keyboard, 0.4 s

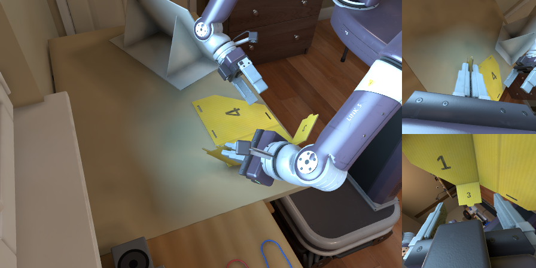R 147 602 714, 57 47 -67, -9 85 52, 94. L 64 561 477, -56 55 62, 41 -47 78, 6. Base. Camera 729, 0 73 68, 100 0 0

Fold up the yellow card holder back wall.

R> a28 f3 w101 k7 e30 l1 L> a5 f14 s4 i4 q4 l12 x6
